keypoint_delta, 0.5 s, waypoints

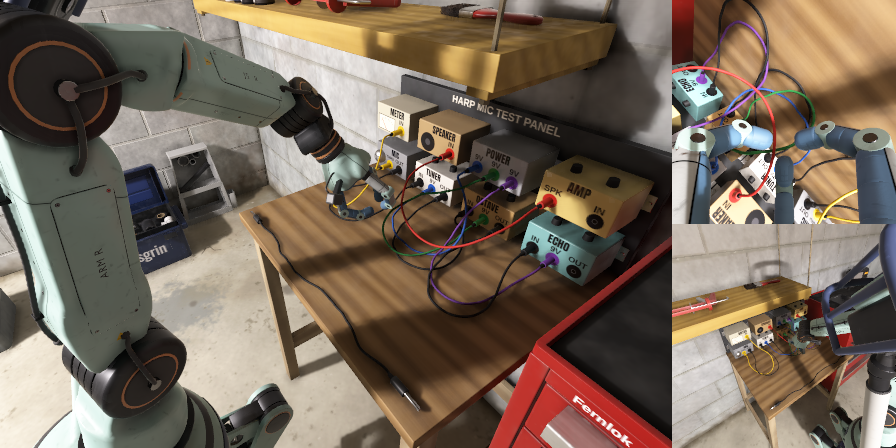R 63 409 598, 57 82 2, -58 39 71, 24, tips 0 -21 133, 17 10 133, -17 10 133. Base. Camera 535, -3 60 80, 100 6 0

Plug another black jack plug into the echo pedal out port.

R494511457464521475518490491t500502501i500499500m500500500 B500500500
